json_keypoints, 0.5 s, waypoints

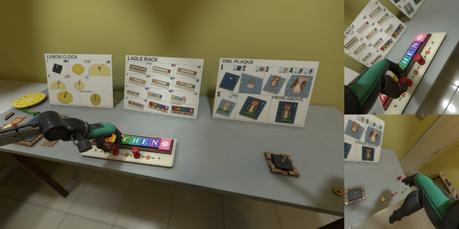R 421 -411 270, -1 0 -100, 69 -72 -1, 96, tips 15 -12 123, 21 106 124, 4 106 125, -13 107 122, -28 104 102. L 438 323 59, 3 3 -100, -90 43 -1, 19, tips 16 -31 123, 24 -65 125, 6 -64 124, -10 -42 57, -22 -42 51. Base. Head 11 32. Camera 148 18 495, 76 17 -63, 20 -98 -3
{"right": {"points": [421.9, -411.6, 390.0, 380.7, -369.6, 270.4, 461.2, -453.1, 269.6], "thumb": [15.0, -12.0, 123.1], "index": [21.1, 105.7, 124.2], "middle": [4.0, 106.3, 125.3], "ring": [-12.5, 106.7, 121.6], "little": [-28.1, 104.4, 102.2]}, "left": {"points": [434.3, 318.8, 179.3, 420.5, 330.8, 59.1, 455.4, 314.3, 59.7], "thumb": [15.6, -30.9, 123.5], "index": [23.8, -65.0, 124.7], "middle": [6.1, -64.1, 123.9], "ring": [-10.1, -41.6, 56.8], "little": [-21.7, -41.5, 51.3]}, "base": [0.0, 0.0, 0.000], "head": [0.199, 0.551]}

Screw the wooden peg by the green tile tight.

{"right": {"points": [422.0, -411.7, 390.0, 380.9, -369.7, 270.3, 461.3, -453.2, 269.6], "thumb": [14.9, -12.0, 123.1]}, "left": {"points": [432.4, 317.8, 178.0, 433.5, 332.8, 58.4, 440.1, 309.8, 57.9], "thumb": [17.3, -55.6, 113.6], "index": [21.7, -50.4, 120.0], "middle": [5.9, -54.1, 120.0], "ring": [-10.3, -42.8, 55.5], "little": [-21.2, -41.0, 51.4]}, "base": [-0.1, 0.0, 0.000], "head": [0.201, 0.549]}
